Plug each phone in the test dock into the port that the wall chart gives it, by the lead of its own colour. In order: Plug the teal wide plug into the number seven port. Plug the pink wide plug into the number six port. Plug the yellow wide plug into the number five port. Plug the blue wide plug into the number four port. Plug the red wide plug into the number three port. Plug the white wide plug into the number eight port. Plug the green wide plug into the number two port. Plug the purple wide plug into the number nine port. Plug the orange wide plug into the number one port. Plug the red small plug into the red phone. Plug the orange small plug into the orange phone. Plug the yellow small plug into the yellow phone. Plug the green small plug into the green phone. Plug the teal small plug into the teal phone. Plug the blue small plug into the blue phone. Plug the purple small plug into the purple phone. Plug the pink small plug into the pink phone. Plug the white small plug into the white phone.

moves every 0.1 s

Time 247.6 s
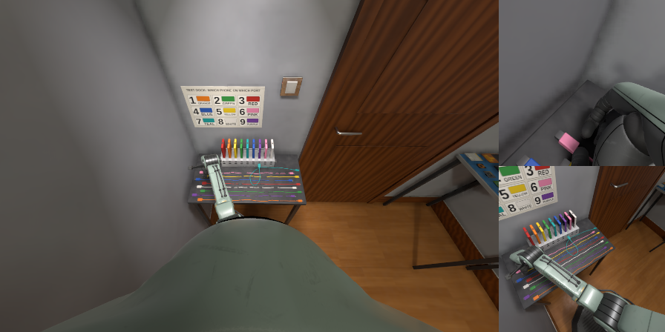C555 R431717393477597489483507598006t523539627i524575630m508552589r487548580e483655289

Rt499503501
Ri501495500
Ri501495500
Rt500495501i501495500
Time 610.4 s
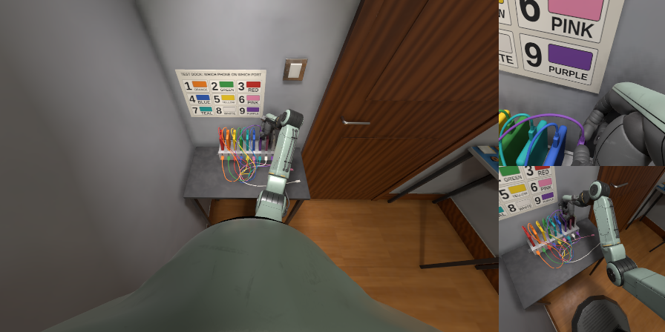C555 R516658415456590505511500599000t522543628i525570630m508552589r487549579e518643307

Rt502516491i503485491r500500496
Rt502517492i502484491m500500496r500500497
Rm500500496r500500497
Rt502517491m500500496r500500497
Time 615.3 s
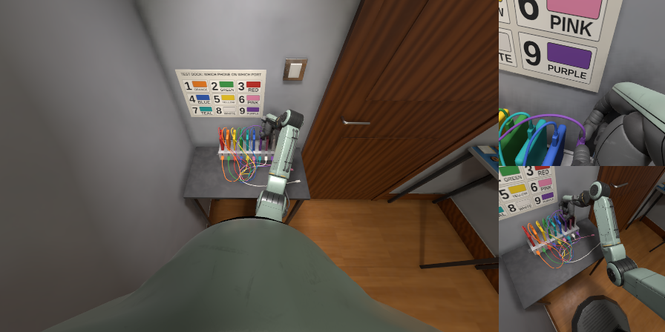C555 R516659415456590505511500599000t523543628i525569631m508552587r487549577e519643306

Rt502517491i503483490m500500496r500500497
Rm500500496r500500497
Rm500500496r500500497
Rt504518491m500500496r500501497
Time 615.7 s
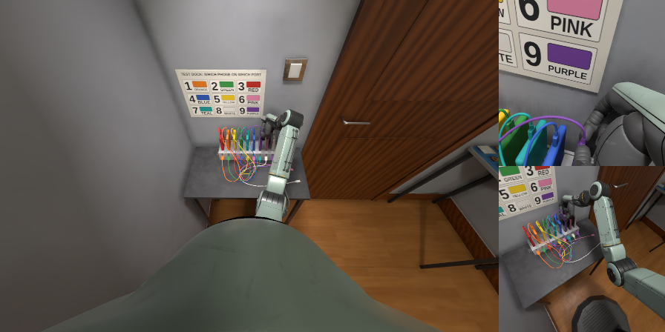C555 R516658415456590505511500599000t521543628i524569631m508552582r487549573e519643306

Rm500500496r500501497
hold
Rm500501497r500501497
hold
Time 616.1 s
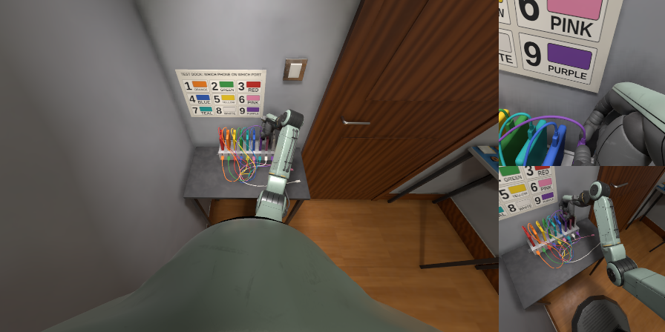C555 R516658415456590505511500599000t521543628i524569631m508553578r487550570e519643306

R499503499
R499505499m500501499r500502499
R499507499
R500510499
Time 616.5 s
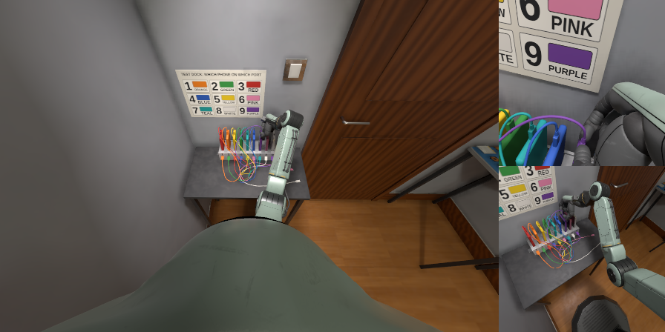C555 R516659415456590506511499599000t522543628i524569631m508554576r487552568e518644307

R500512499
R500513499
R499512499
hold
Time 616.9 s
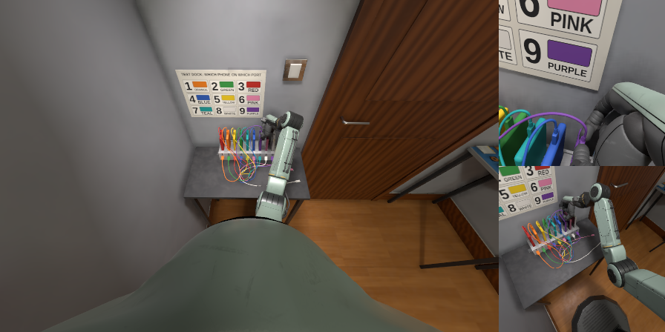C555 R517660415456590506511499599000t523543628i524569631m508554576r487552568e518644306

hold
R499507500t502513494i503487493
R499505500t500504498i501495498
R500502500t500499500i499500500
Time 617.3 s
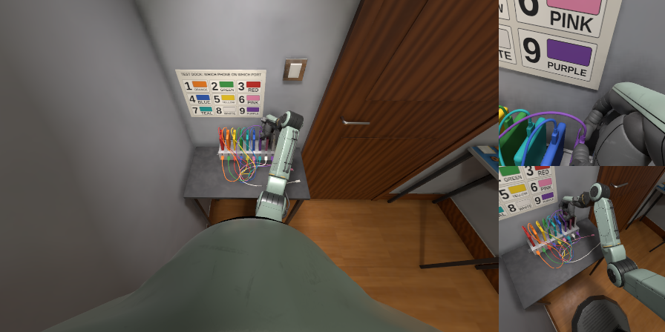C555 R517660415456590505511499599000t524543628i525569630m508554576r487552568e518644306

R500499500i499501500
Rt500499500
R500499500t500499500i500501500
R504495500t500498500i500502500
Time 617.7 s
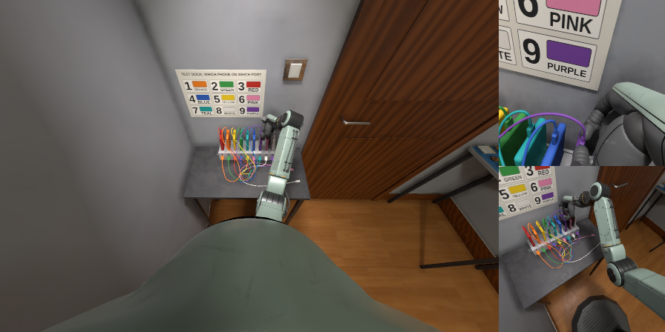C555 R517659415456590505511500599003t523541628i524571631m508554576r487552568e519644306

R509489500
R511486500
R510487500i500502500m500499506r500498505
R506491500t499500501m500498509r500499506
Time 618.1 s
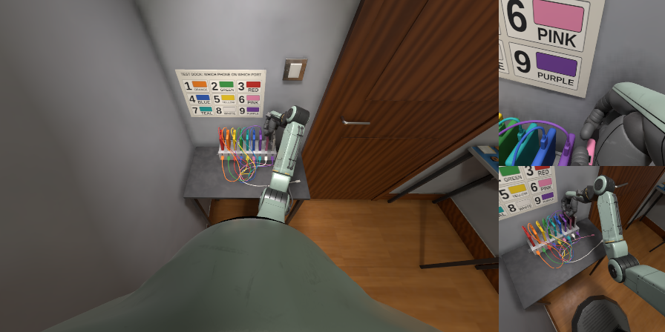C555 R521654415456590505511500599005t523539628i524573631m508553579r487551570e521641308

R502497500m500498509r500499506
Rm500500507r500499506
Rm500500505r500498505
R502499499r500498504
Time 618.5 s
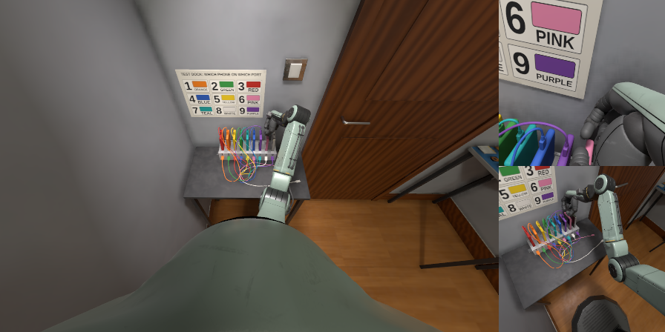C555 R522653415456590505511500599005t522539629i524574631m508552588r487549578e522641308

R509491494
R518483487
R524480476r500500501
R527483466500500499500t500499500
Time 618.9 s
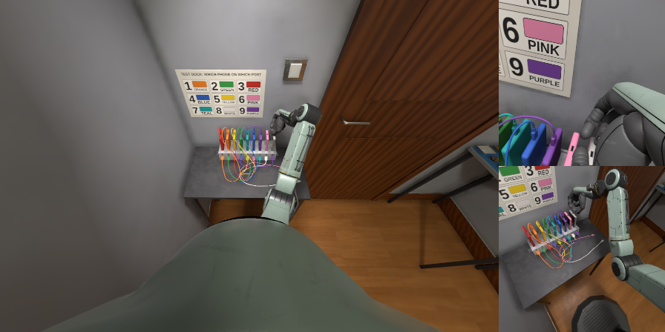C555 R530647407457590506512499599005t522539629i524574631m508552589r487548579e525641306

R528494463499501494500
R528507466498502489500
R524520474498502486500
R521528483498503483500
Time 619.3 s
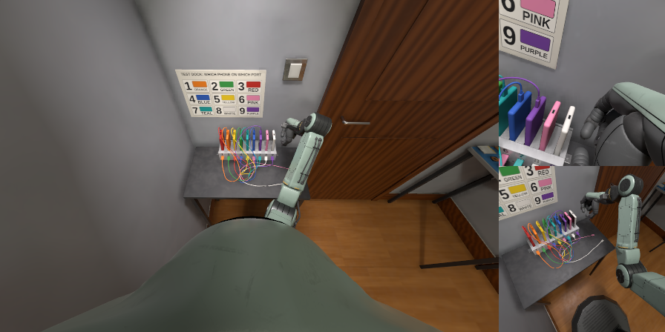C555 R542651393473596506515498599005t522539629i524574631m508552589r487548580e526647298

R519531487498503482500
R518532488498503481500
R518532488498503481500
R518532488498503481500
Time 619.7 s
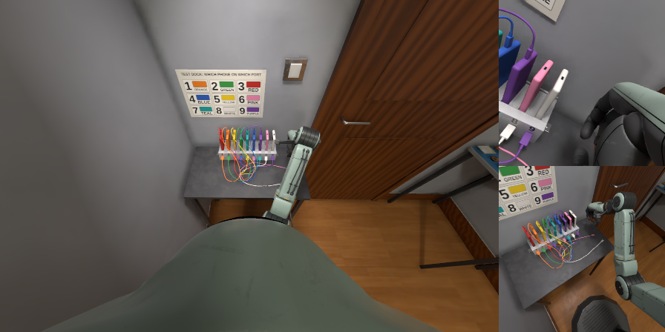C555 R552665388500600503519497598005t522539629i524574631m508552589r487548580e520653290

R517533489499504481500
R516535489499504482500
R513536491499502485500
R509536494499501490500
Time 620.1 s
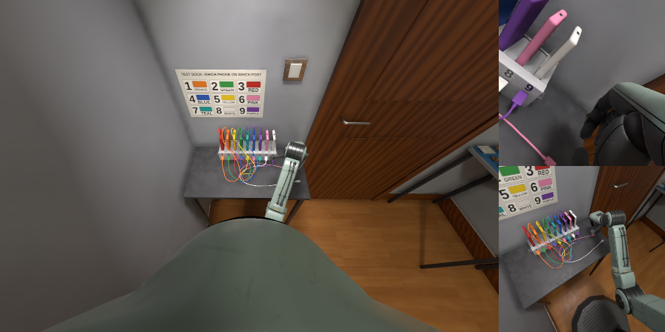C555 R559680383523597501522494597005t522539629i524574631m508552589r487548580e514659280

R505534497499501494500
R501531499
R499519500
hold
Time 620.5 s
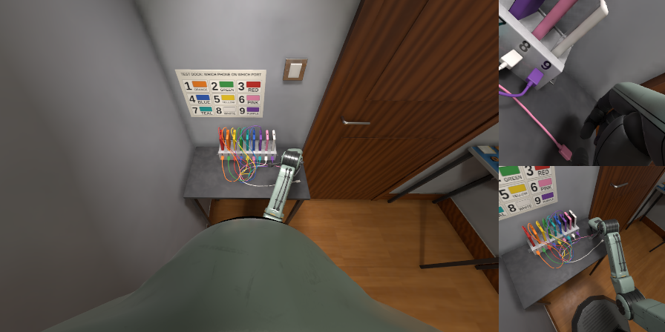C555 R560691383527596500523494597005t522539629i524574631m508552589r487548580e512661276

hold
hold
R501503500501500505500
R501506500502501510500
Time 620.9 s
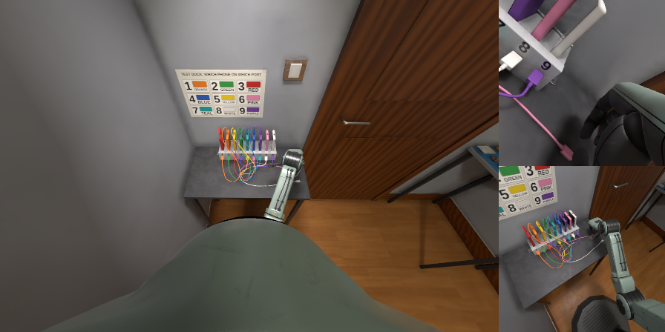C555 R560692383522598501523494597005t522539629i524574631m508552589r487548580e512661276

R502507500503501514500
R502508500503501516500
R502509499503501516500
R501508500502501515500
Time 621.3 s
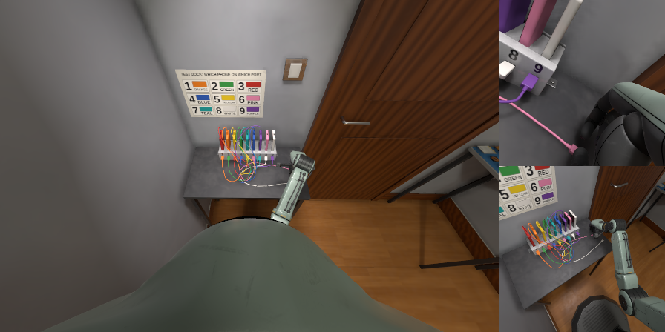C555 R559696383499600505526496596005t522539629i524574631m508552589r487548580e516660276

R501508500502501512500
R501510500502500509500
R501511499501500505500
R500510500
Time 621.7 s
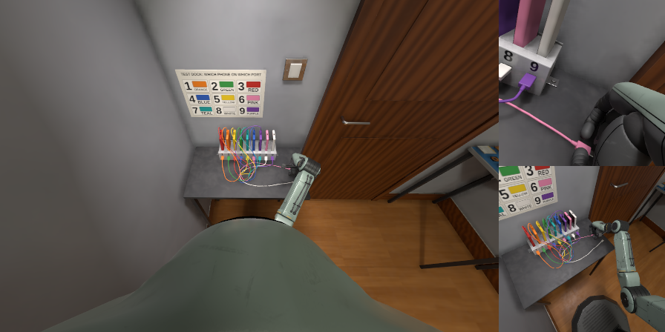C555 R559700383487599507527497596005t522539629i524574631m508552589r487548580e518660277

R500507500
hold
R500503500
Rt500501501i500498500
Rt500504501i500495500
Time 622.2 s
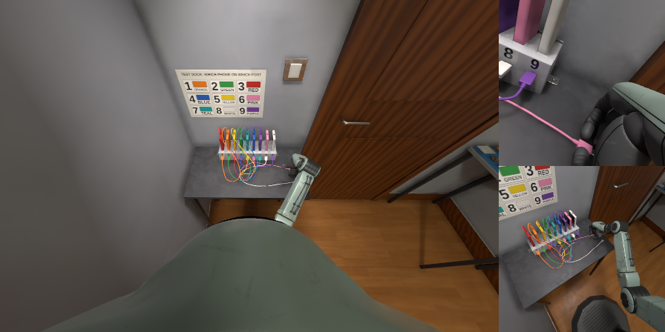C555 R559700383488599507527497596004t522539628i524573631m508552589r487548580e519660277

Ri500495500
Ri501495500
Rt500498500i500499499
Rt500500499i500498498m500500499r500500499
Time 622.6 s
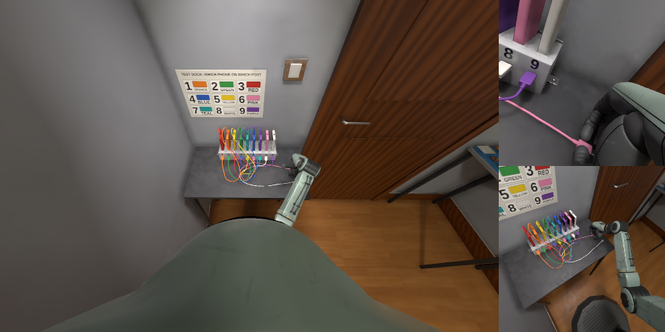C555 R559700383488599507527496596000t523541628i524569631m508552589r487548580e519660277

Rt500502499i500497498m500500496r500500496
hold
Rm500500496r500500496
Rm500500496r500500497
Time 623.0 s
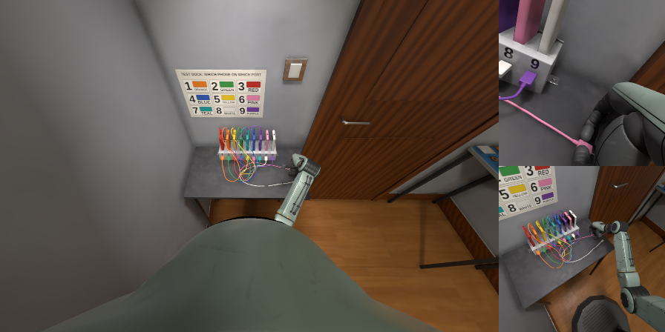C555 R559700383488599507527497596000t522541627i524569630m508552584r487549575e519660277

Rm500500496r500500497
Rm500500496r500501497
Rt500503500m500500497r500501497
R500501500
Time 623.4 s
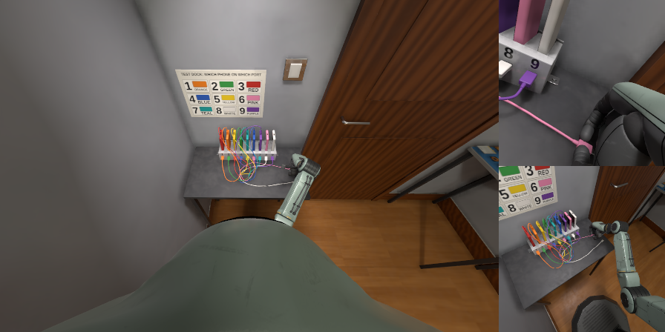C555 R559700383488599507527497596000t522542628i524569630m508552580r487549571e518660277

R500496500m500501498r500501498
R501491500
R506489500500498501500
R513491500498496504500t501503499i501496499r500501499
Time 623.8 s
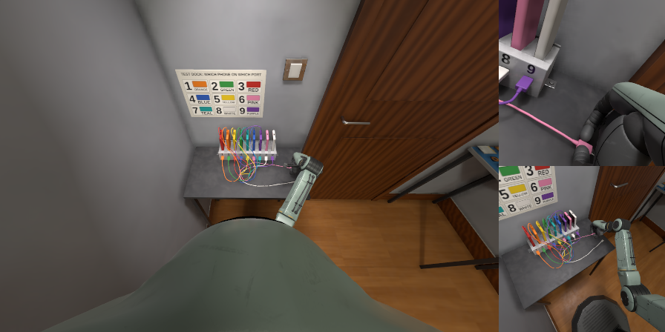C555 R561697383486599506525497597000t522542628i524569630m508553578r487550570e520659277

R521496500497494506500
R528500501497492507500
R530502501496491507500
R530501501496492507500
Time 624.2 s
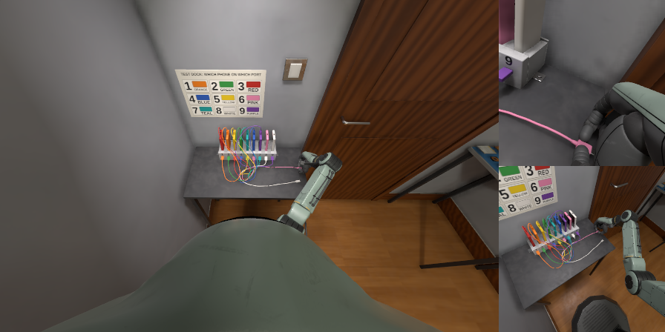C555 R572697383475597498513505599000t523542628i525568631m508553578r487551569e531652285

R529501500497492507500
R527501500497492507500
R522503500497494506500
R516506500498496504500
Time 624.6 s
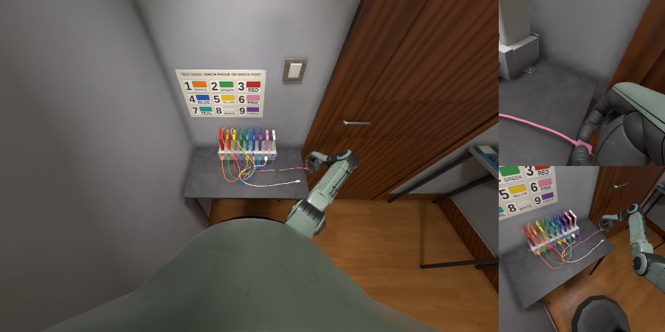C555 R583698382466594491502510599000t523542628i525568631m508553578r487551569e546640294

R509509500
R503510500500499500500
R500507500t500501499i500499499
R500503500t500499500i500501500
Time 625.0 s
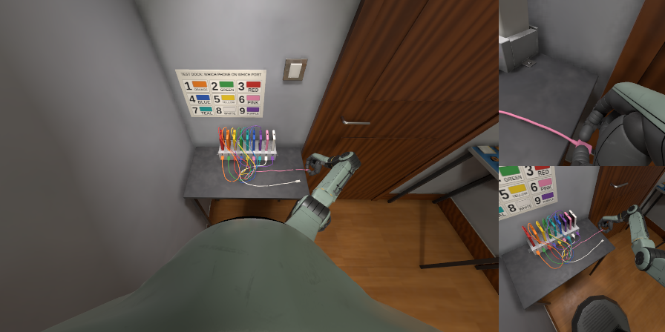C555 R584702382465593490500511599001t523541628i525569631m508553578r487551569e550636296

hold
Rt500499500i500501500
Rt500499500i500501500
Rt500497500i500503500
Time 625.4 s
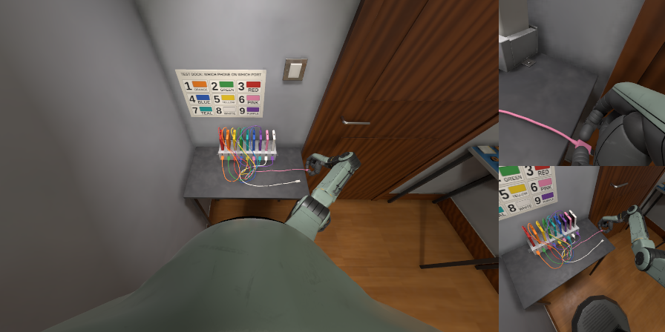C555 R584702382465593490500510599003t523540628i525570631m508553578r487551569e549637296

Rt500497500i499505500m500500502r500499502
Rt500498500m500499506r500498506
Rm500499508r500499506
Rm500500507r500499506
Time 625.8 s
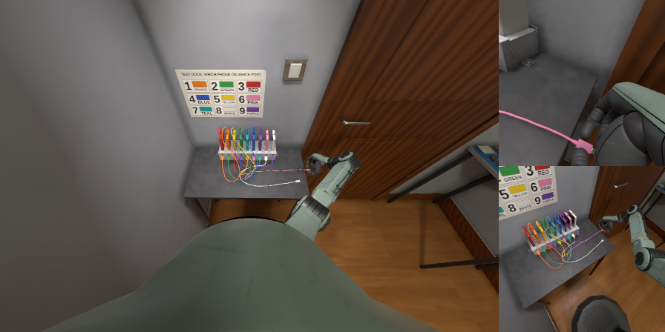C555 R584702382465593490500510599007t522538628i524575631m508552585r487550575e549637296

Rm500500505r500499505
Rm500500503r500499504
hold
Rm500500501
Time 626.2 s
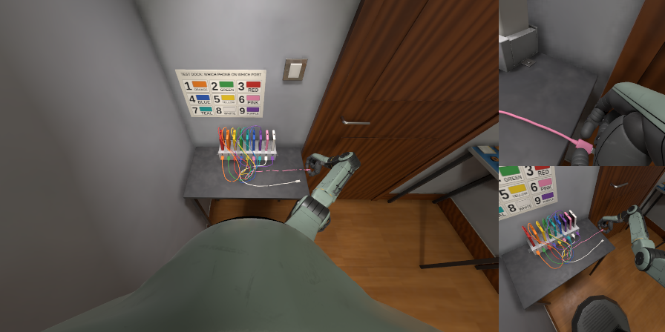C555 R584702382465593490500510599007t522538628i524575631m508552589r487548579e549637296

hold
hold
hold
hold
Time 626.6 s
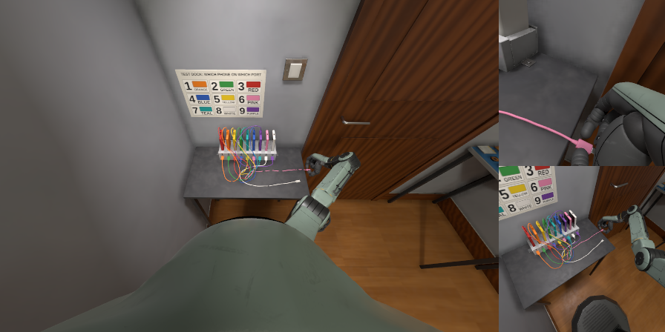C555 R584702382465593490500510599007t522538628i524575631m508552589r487548579e549637296

hold
R500500500501500493500
R499500500503500485500
R497499499504500482500
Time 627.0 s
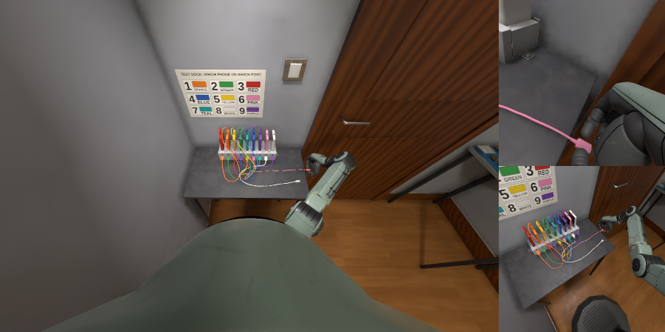C555 R585702382479598493501508600007t522538628i524575631m508552589r487548579e544642293

R497499499503500483500
R499500500503500483500
R499501500503500483500
R498501500503500483500
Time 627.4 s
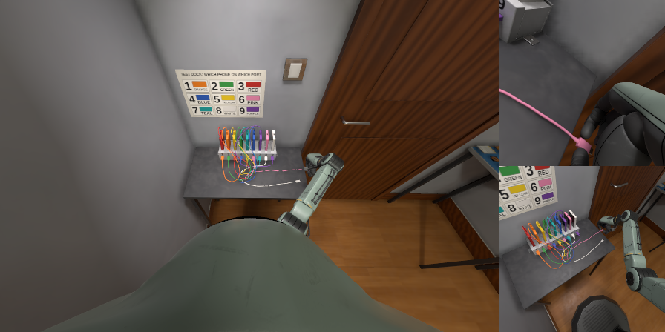C555 R585702382505600497503502600007t522538628i524575631m508552589r487548579e534650287

R498500500504499483500
R498500499504499483500
R498500499503500483500
R499500500503500482500
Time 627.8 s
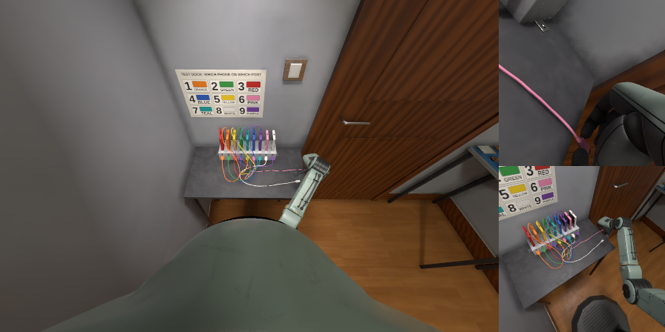C555 R586701382531595503502497600007t522538628i524575631m508552589r487548579e525656281

R499501500504500482500
R498501499504500483500
R498500499503500483500
R498500500503500483500
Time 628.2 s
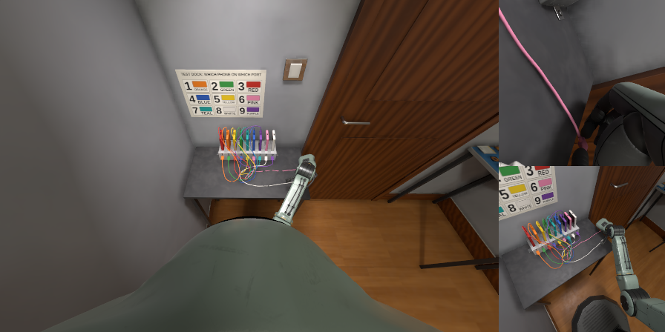C555 R586701382555583507501491600007t522538628i524575631m508552589r487548579e517661275

R498501500504500483500
R499502499504500482500
R498501499503500483500
R498500500502500490500
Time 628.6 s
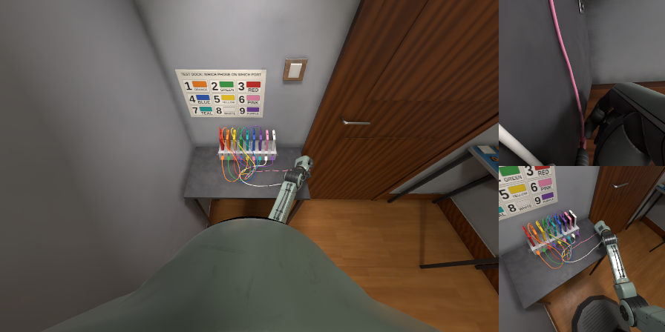C555 R586701382573567511498487599007t522538628i524575631m508552589r487548579e511663269

hold
hold
Rt500501500i500498499
Rt500504500i501494499
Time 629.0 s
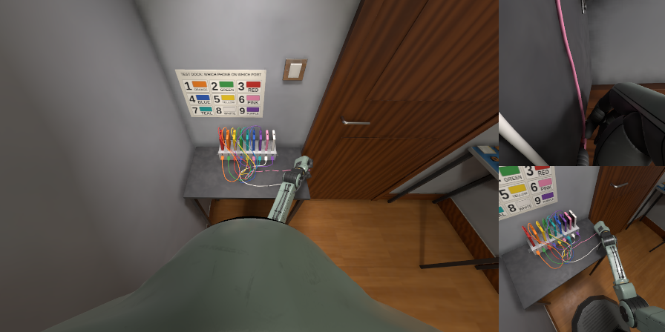C555 R586701382574566511498486599006t522538628i524574631m508552589r487548579e510663268

Ri501495500
Rt500504500i501495500
Rt500498500i499500500
Rt500500499i500498499m500500499r500500499
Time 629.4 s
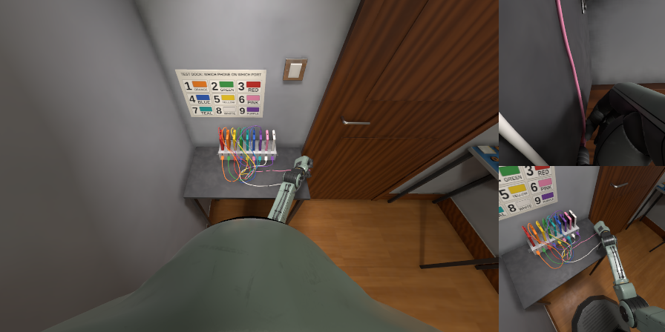C555 R586701382574566511498486599002t522540629i524570631m508552589r487548579e510663268

Rt500502498i500497498m500500496r500500496
hold
Rt500503500i500497499m500500496r500500496
Rm500500496r500500497
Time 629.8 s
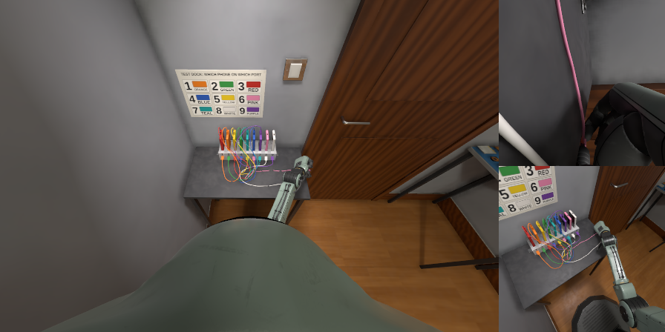C555 R586701382574566511498486599001t522541628i524569630m508552584r487549575e510663268

Rm500500496r500500497
Rt501504499i501496499m500500496r500501497
Rm500500497r500501497
Rt501505498i501495498m500501498r500501498
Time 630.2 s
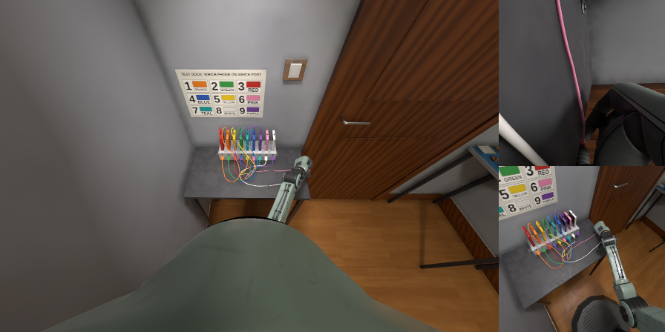C555 R586701382574566511498486599000t522541628i525568631m508552580r487550571e510663268

Rt502511495i502490494r500501499
R500499500t502517491i503484490
R501495500t502518491i503483490m500501498r500501498
R502489500
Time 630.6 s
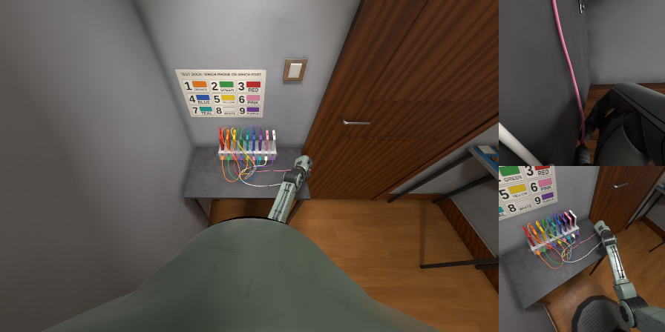C555 R587699382574566511498486599000t522542628i525568631m508554578r487551569e510663268

R501483500500500501500m500500498r500501498
R498477500500500502500
R495470500500500508500i503482489m500500499
R492464500499500513500
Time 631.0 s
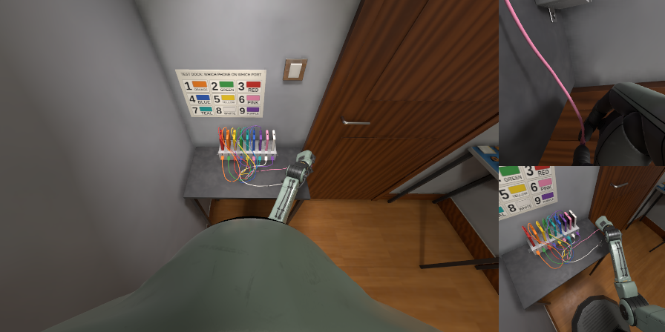C555 R585688382568572511499486599000t522542628i524568631m508554576r487551568e511663269

R490461501499500516500
R488461501498501518500
R486463502498501518500
R483466503499500518500
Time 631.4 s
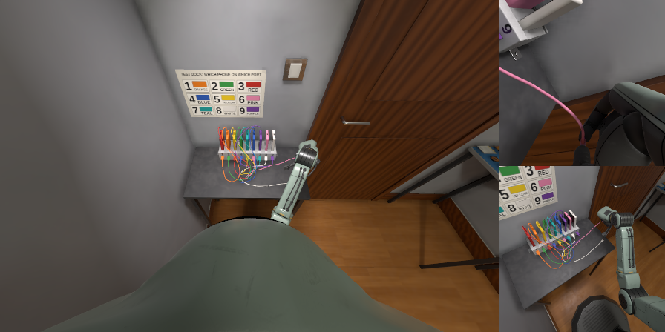C555 R578672383548587510502487599000t521542628i524568631m508554576r487551568e516660277

R479470505499500519500
R477472506498501519500
R474476508498501519500
R472478509499500519500
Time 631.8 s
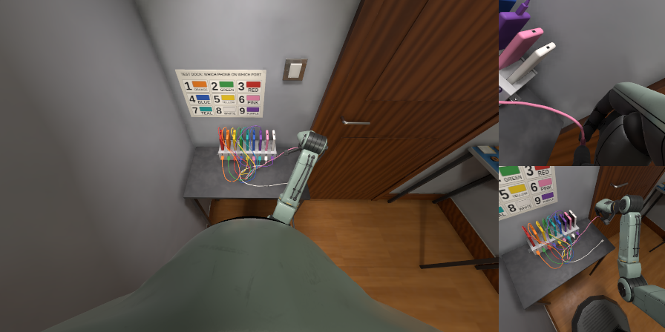C555 R566661386522597509506490599000t521542628i524568631m508554576r487551568e522655286

R470480509499500518500
R469481509498500518500
R469482510498500519500
R469481510499501519500
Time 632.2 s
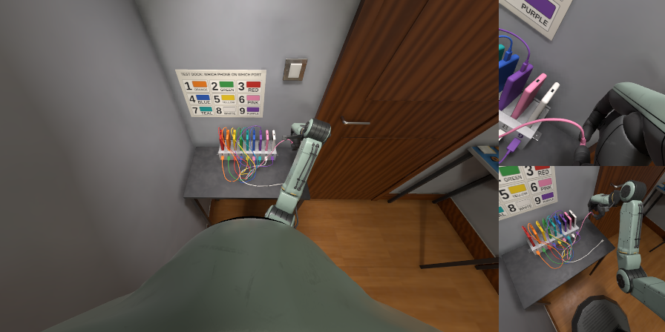C555 R552652390496600507509493599000t521542628i524568631m508554576r487551568e525650294

R469482510499501518500
R468483511499500518500
R468485514499500518500
R469489517499500518500
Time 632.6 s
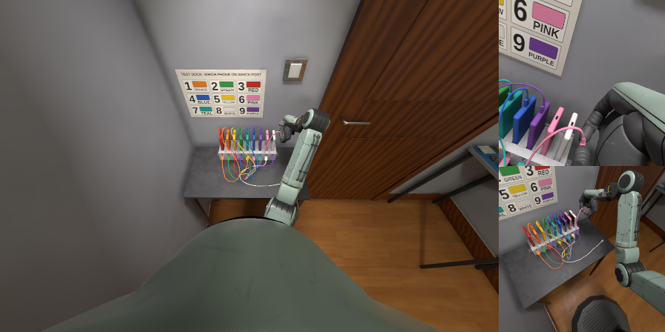C555 R537645396470595506510497599000t521542628i524568631m508554576r487551568e526646300

R471495522500500516500
R474502526500501512500
R478508529500501509500
R482512529500500507500t504518491r500500499
